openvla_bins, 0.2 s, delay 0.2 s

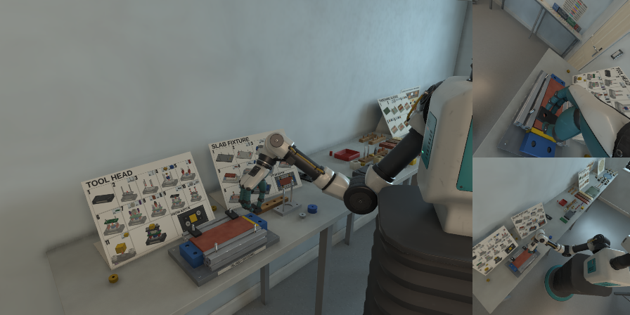R 61 166 1034, 3 94 33, -83 21 -52, 24, tips 15 26 124, 24 65 125, 6 65 125, -10 43 55, -22 42 50. Base. Camera 664, -4 -94 -35

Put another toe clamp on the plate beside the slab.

128 129 127 128 127 128 23 128 128 128 128 128 128 128 128 128 128 128 128 128 128 128 128 128 128
